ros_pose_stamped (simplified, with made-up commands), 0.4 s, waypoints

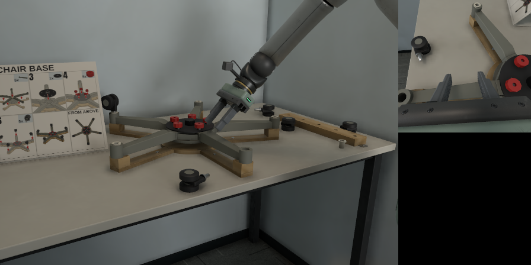R 646 59 117, 36 58 -73, 89 -45 8, 49. Camera 75 974 427, 54 -79 -30, -82 -57 1
pose: {position: {x: 0.6465, y: 0.0592, z: 0.1175}, orientation: {x: -0.784, y: -0.498, z: -0.333, w: 0.161}}
gripper: {position: 0.0489}

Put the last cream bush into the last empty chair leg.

pose: {position: {x: 0.5494, y: -0.0565, z: 0.1168}, orientation: {x: -0.802, y: -0.544, z: -0.224, w: 0.101}}
gripper: {position: 0.0495}
